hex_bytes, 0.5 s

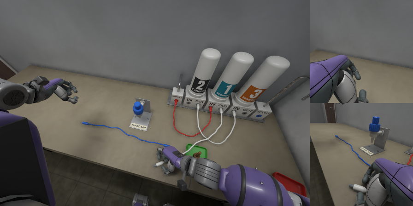R 25 581 108, -43 89 -18, -38 0 92, 15, tips 17 26 107, 17 68 108, 6 43 74, -10 40 66. L -331 380 334, 41 89 20, 44 0 -90, 16, tips 17 -25 107, 17 -68 108, 6 -43 74, -10 -40 66. Base. Head 14 52. Camera 588, 0 79 61, 100 0 0

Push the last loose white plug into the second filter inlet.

7D5809866800800800D6F800800800800800800800800800800800800800800800800800800D62800800800800800800800800800800800800800800800800800
